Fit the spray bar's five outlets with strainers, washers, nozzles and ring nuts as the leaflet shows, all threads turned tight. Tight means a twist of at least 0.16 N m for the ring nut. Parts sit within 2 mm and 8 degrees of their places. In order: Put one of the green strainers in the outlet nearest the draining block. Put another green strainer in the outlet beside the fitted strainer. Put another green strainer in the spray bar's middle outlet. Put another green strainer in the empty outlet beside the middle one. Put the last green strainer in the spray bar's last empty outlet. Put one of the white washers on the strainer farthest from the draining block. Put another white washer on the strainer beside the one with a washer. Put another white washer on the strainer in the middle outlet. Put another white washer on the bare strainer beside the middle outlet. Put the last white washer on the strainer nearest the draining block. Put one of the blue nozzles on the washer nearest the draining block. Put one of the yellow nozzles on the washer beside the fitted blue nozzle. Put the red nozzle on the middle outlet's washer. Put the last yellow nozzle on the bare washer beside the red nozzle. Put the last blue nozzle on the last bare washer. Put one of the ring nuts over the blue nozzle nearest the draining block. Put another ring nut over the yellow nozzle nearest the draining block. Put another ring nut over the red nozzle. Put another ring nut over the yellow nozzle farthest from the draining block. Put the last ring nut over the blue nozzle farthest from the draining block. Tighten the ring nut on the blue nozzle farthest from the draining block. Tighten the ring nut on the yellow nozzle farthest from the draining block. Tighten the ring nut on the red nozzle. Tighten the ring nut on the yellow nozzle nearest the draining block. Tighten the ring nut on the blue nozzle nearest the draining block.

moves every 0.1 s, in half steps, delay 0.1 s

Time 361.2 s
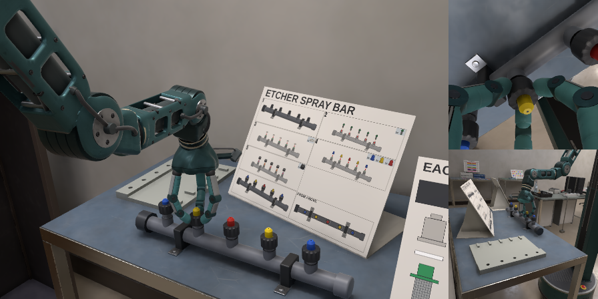C522 R479621454496597476485475404026t500478652i518510652m482510652e449549393

R496498501500404500500t500499500m499501500
R496500501500382500500t500499500i501500500m498501500
R498500500502380502500t500499500i501500500m498501500
R498498500502380502500t500495499i504503499m494503500
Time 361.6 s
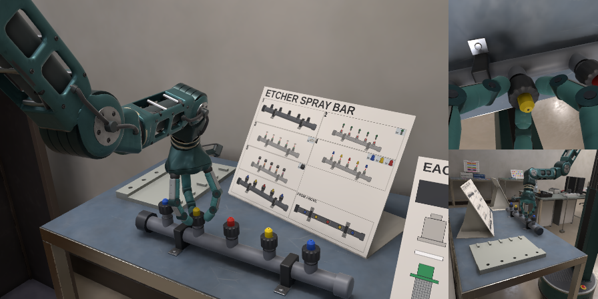C522 R479621454511597477541475413031t500475653i521512653m481511653e450549394

R498498500500380502500t500496500i505503499
R500500498500382500500t500498500i504502499
R500500498500382500500
R500500498498380500500
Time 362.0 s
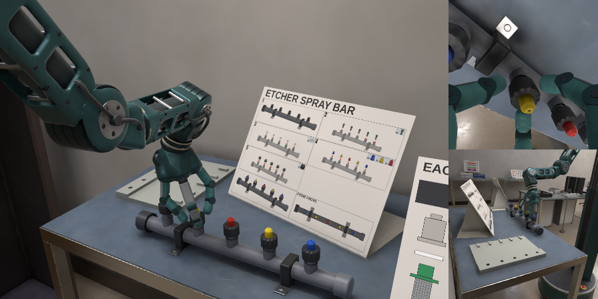C522 R479621454524597495594475477041t500471653i525515652m476514653e451547395

R502498498498380500500
R501500496498382500500
R502500498500382502500
R502500500500382500500
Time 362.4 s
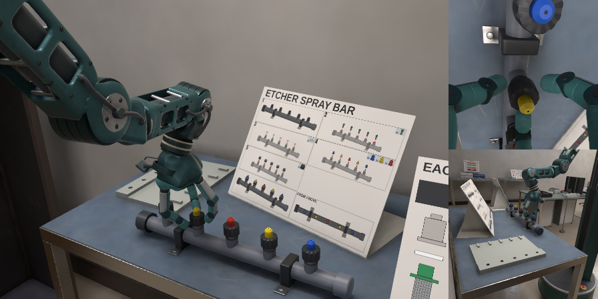C522 R479621453520597515577475559041t500471653i526515652m475514653e452545398

R504500499500380500500
R502500500498380500500
R502498500498382500500
R502500502500380500500
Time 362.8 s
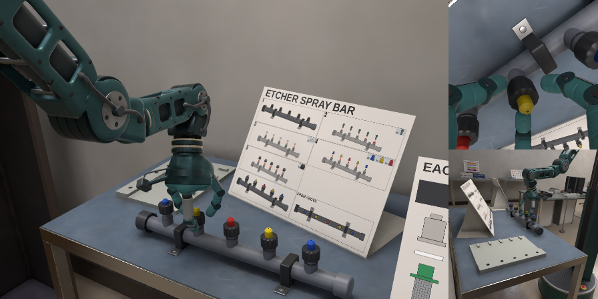C522 R479621453500597525503475597041t500471653i526515652m475514653e451545399

R502500502500380500500
R502500502500380498500
R500500502500380498500
R500500502500380500500
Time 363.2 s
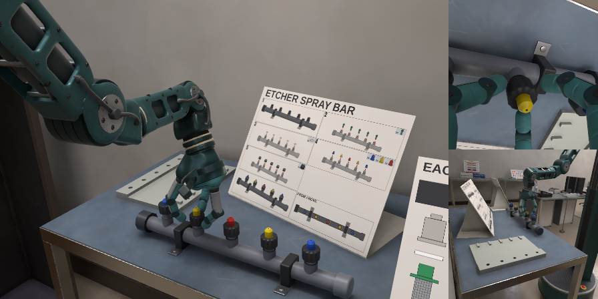C522 R479621454481597516427476563041t500471653i526515652m475514653e450546398

R500500502500380500500
R500500502502382500500
R500500502502390500500
R502500500502432500500
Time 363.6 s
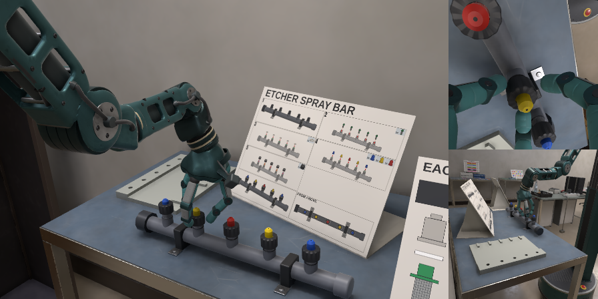C522 R479621454476597495405476482041t500471653i526515652m475514653e449548395

R502500500500476500500
R500500498500496500500
hold
hold
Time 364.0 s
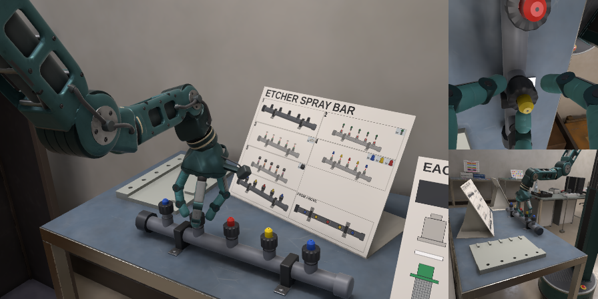C522 R479621454479597488415476454041t500471653i526515652m475514653e449549394

R500500500500504500500t500503500i498499501m503498500
R500500500500512500500t500505500i496498501m505497500
R500500498500552500500t500505500i496498500
R499502496500596500500t500505500i495497500m505497500
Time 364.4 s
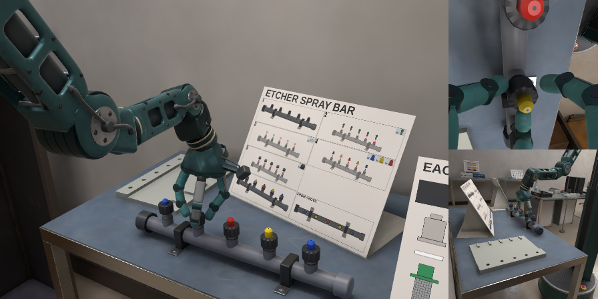C522 R479621454479597489413476457037t500474653i524514653m478513653e448549394

R499502494500616500500t500500499i495497500m505497500
R499500494500618500500i495497500m505497500
R497500495498618500500t500500499i495497499m501500499
R497500497498620500500i495497500
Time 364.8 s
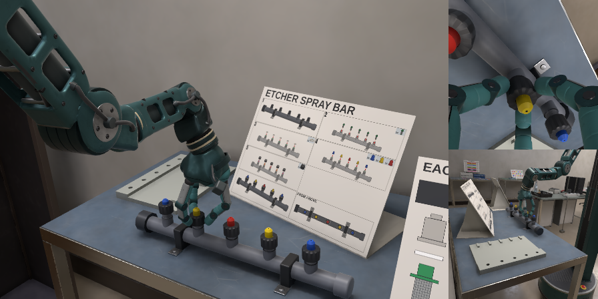C522 R479621454477597508408475530030t500474653i519511653m481511654e449548395

R498500498498620500500t500505498i494496497m510494495
R500500498500620500500t500515494i484491491m523486488
R500500498500618500500t500523489i475486482m533481479
R498500498500618500500t500524488i473485480m534480476
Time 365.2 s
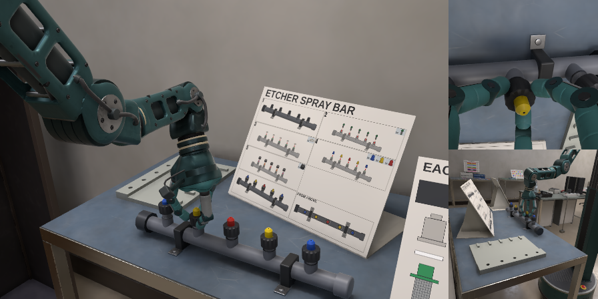C522 R479621454492597523466475591026t500476652i515509652m481511653e450546398

R499498496500620502500m533480477
R499498496500622502500i474486482m532481478
R497498497500620502500m532481478
R497498497500620502500m532480478
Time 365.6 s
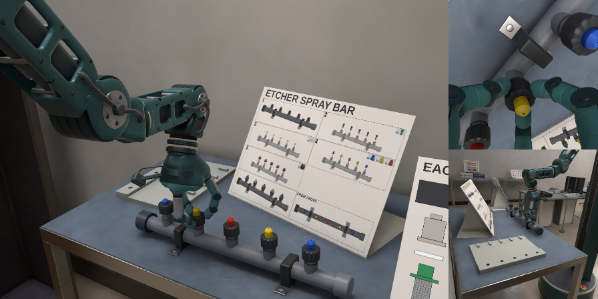C522 R479621454513597521549475584025t500476651i515508651m481511653e452545399

R497498497502620502500
R496498499502620502500
R496498499502622502500
R496498499502622500500t500522489i473486481m533480476
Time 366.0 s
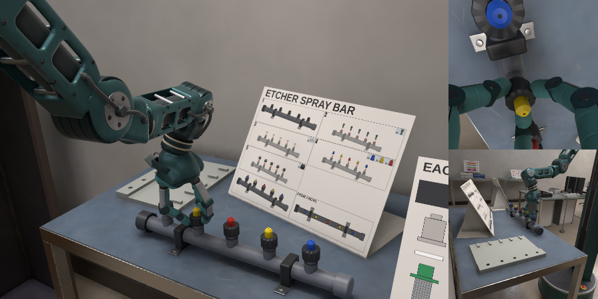C522 R479621454525597503596475516025t500477651i515509652m481511653e452545398

R498498502504622499500i470484480m532480478
R499498504504624499500i470484479m532480477
R501498504504624499500t500520490i469484479m531481477
R503498505503624497500i468483478m529482478
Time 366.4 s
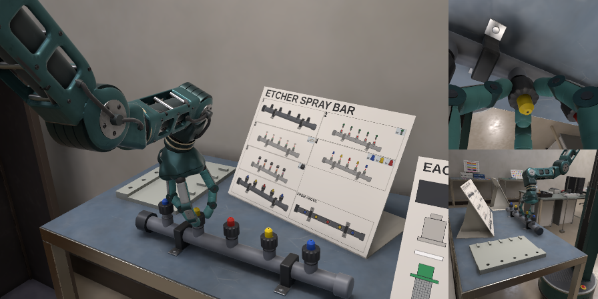C522 R479621453517597482573475436025t500478651i519511653m484509653e451547395

R505500505502624498500i466482476m528483479
R508498507501614496500i466482476m527484480
R510498506501574496500i466482477m524486482
R507500505i466481476m526485481
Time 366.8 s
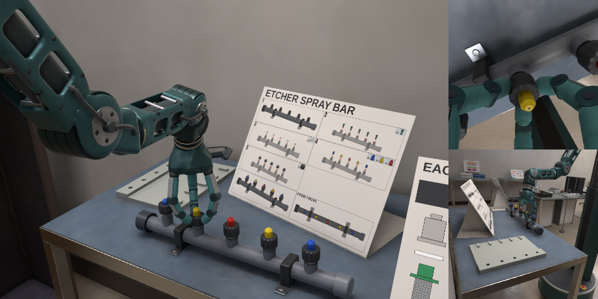C522 R478621453498597475498475403025t500477651i519511653m486508652e450549393

hold
hold
R507500505502506498500t500512495i482490490m514492492
R507500505500508498500t500501500i500500501m501500500
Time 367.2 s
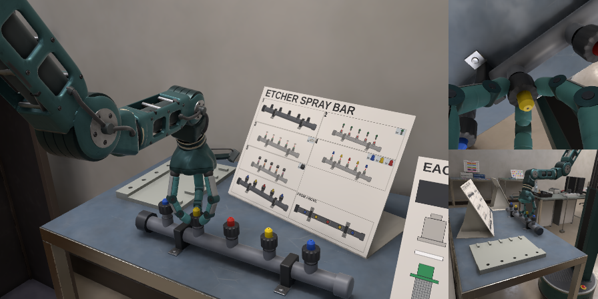C522 R478621453496597476487475404024t500476651i519511653m486508652e449549393

R507500505500508498500t500499500i501500500m499500500
R507498503500506498500t500498500i501501500m500500499
R504488501t500498500i501501499m500500499
R502474502500498498500t500498500i502501500m500500499
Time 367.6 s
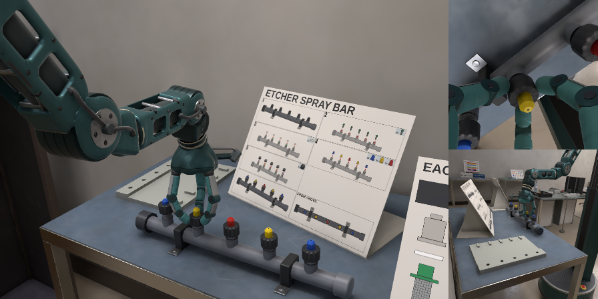C522 R479621454495597476482476405030t500474651i521512653m482510653e449549393

R498464502500486500500t500497500i503502500m500500499
R495462503500468500500t500499500m499501499
R493470504500440500500i503502500m493504500
R489482507498416500500
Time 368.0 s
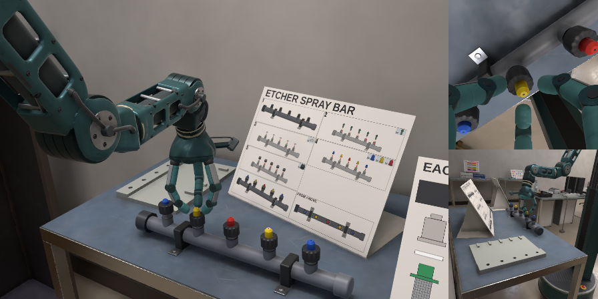C522 R479614454499597476493476403034t500472651i523513653m482511652e449550392

R488490509498402500500t500500501i501501499
R487492507500394502500t500499501
R487492507500392502500
R489492507500392502500
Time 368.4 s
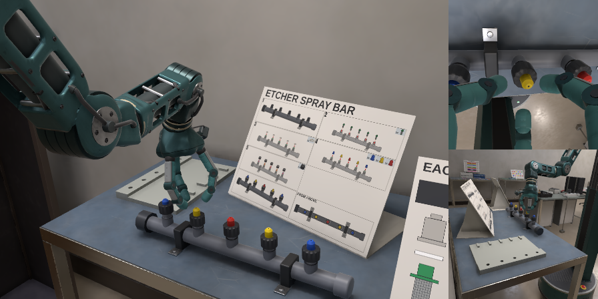C522 R476611455515597480557475422040t500472652i525514652m475514652e449549394

R489494505498392500500
R489496505500392500500
R489496507500392500500
R489496507501392496500
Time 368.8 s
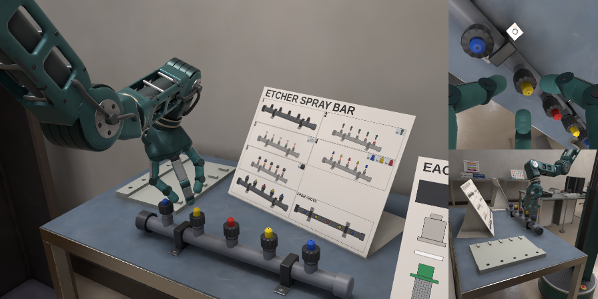C522 R474610457525597497596475487041t500471652i525514652m475514652e449547397

R489496505512398479500
R486500501526404468500
R487498499526402470500
R490496502518398478500
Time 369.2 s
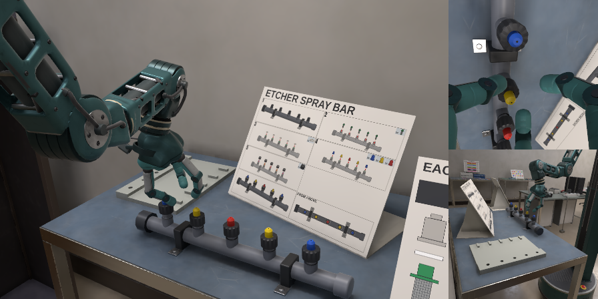C522 R472609459530592527575460553041t500471652i525514652m475514652e444551391

R493498506507394486500
R493500508496392493500
R494500510476396495500
R492498512462402494500
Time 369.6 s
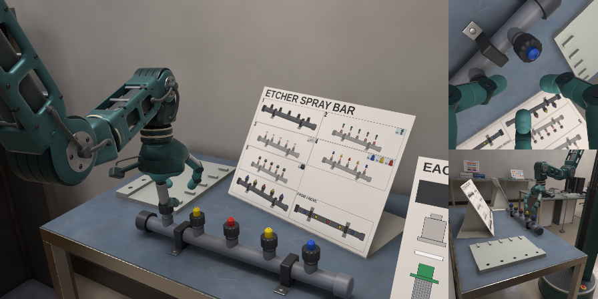C522 R470608460508586550512449585041t500471652i525514652m475514652e442554386

R490496512461402492500
R488498511469400490500
R490498508482396494500
R490500508493392497500
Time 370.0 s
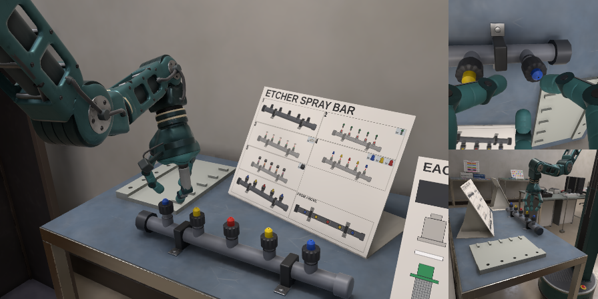C522 R468609462485596523445473579041t500471652i525514652m475514652e445546400

R492500508500390498500
R489502507502390500500
R490504508502390500500
R488506509500392500500
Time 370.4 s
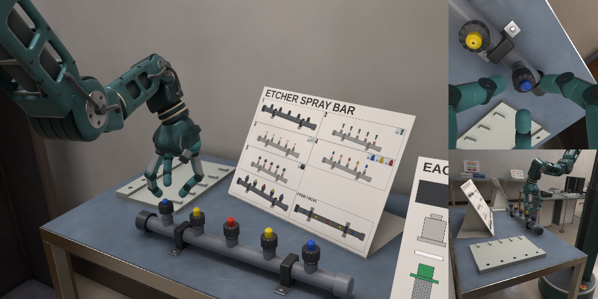C522 R465609463476597503404476515041t500471652i525514652m475514652e443546401

R488508509500392500500
R488510509500394500500
R489512507502402500500
R491516506502416502500
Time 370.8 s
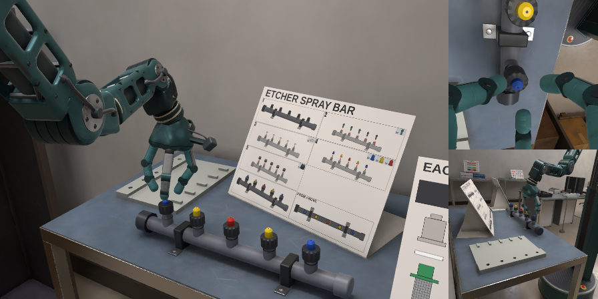C522 R463610465479597487418475449041t500471652i525514652m475514652e442546400

R495530503500442502500
R498538502500470500500
R500534500502488500500
R500524500
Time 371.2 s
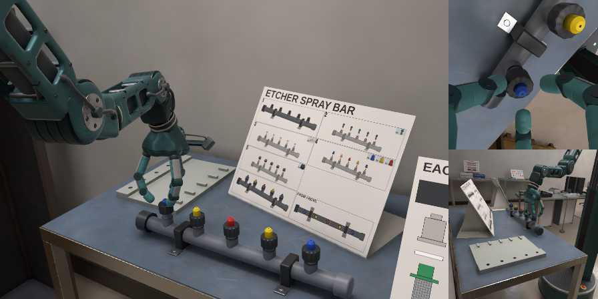C522 R461616466489597478457475413041t500471652i525514652m475514652e442546401

hold
hold
R500500500
hold
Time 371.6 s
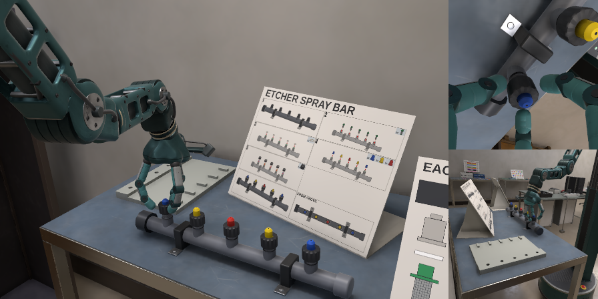C522 R461619466490597478458476412041t500471652i525514652m475514652e442546400

hold
R500500500500502500500t500502500i498499500m502499500
R502500498500512500500t500505500i496498500m504498500
R502500498498552500500m504498500
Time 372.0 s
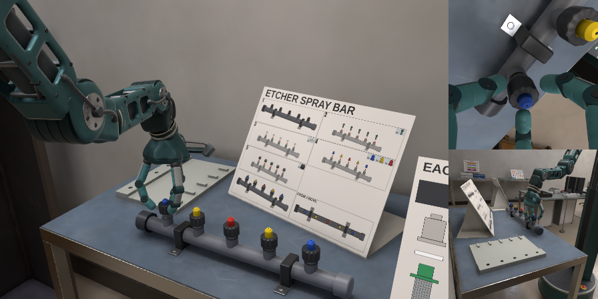C522 R461619466489597479457476413040t500472652i525514652m475514652e442546401

R501500496498594500500t500505500i496498500m504498500
R501500496500614500500t500499500i496498500m504498500
R501502496500620498500i496498500m504498500
R501500496500620498500t500500499i496498500m504497500
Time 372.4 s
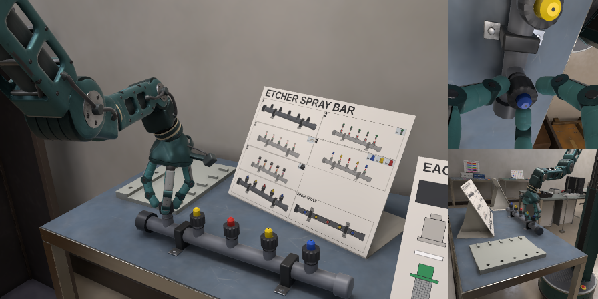C522 R461620465478597488417475451031t500475653i520512652m480512652e442546401

R499498496500620498500i496498500m500500499
R499500496500620500500t500508497i492496496m509495495
R500500498500620500500t500515494i485491491m519489490
R500500498498620500500t500521491i479488486m526485485
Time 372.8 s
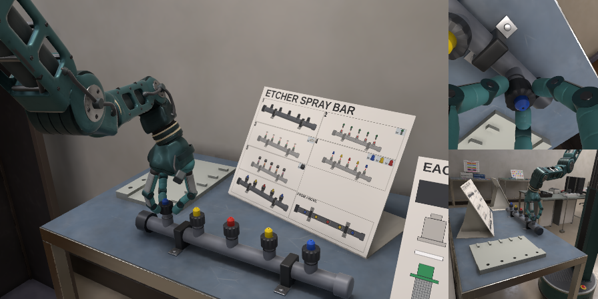C522 R461620465477597509409475534028t500474652i517510652m480511653e442544404

R498498498498620500500t500519492
R498498498500620500500m525485485
R498498498500620500500
R498498498500618502500
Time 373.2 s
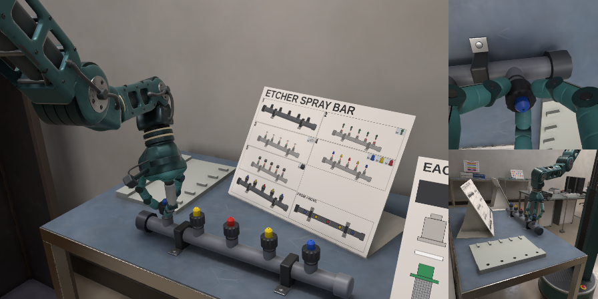C522 R461620465493597523470476592026t500476652i515509651m481511652e443541407

R498498498500620502500
R498498498500620502500
R498498498502620502500
R498498498502620502500
